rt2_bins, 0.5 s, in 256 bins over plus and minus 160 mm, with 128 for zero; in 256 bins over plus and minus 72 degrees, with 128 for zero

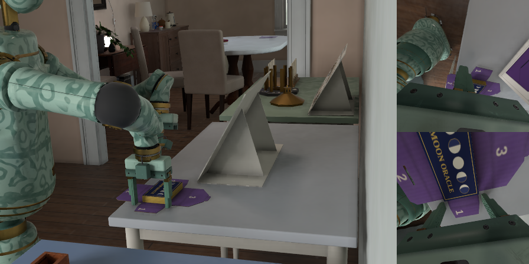R 411 -155 14, 0 0 -100, 88 -48 0, 84. L 453 86 70, -12 -22 -97, 89 -46 0, 0. Base. Camera 340 -1429 530, 15 95 -26, 98 -17 -5

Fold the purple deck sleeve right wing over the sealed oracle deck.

0 128 127 141 128 128 128 152 128 128 128 128 128 128 255 128 128 128
